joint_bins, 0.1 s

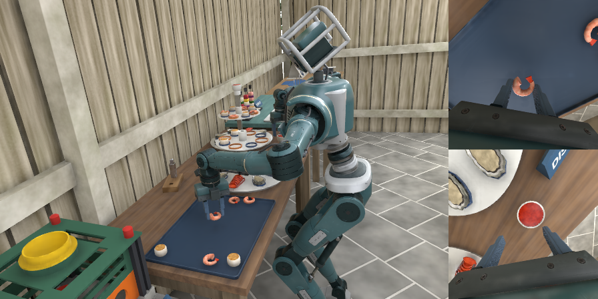R joints 83 99 -91 135 -95 82 -100, 275 -377 869, 1 1 -100, -70 -71 -2, 78. L joints 111 95 -122 118 -97 80 -25, 325 437 839, 1 -1 -100, -75 -66 0, 41. Torso joints 335. Base. Camera -142 1332 1446, 39 -85 -35, -92 -38 -10

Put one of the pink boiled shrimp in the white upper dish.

128 128 128 128 128 128 128 181 130 121 134 136 133 133 150 91 128 128 128 128
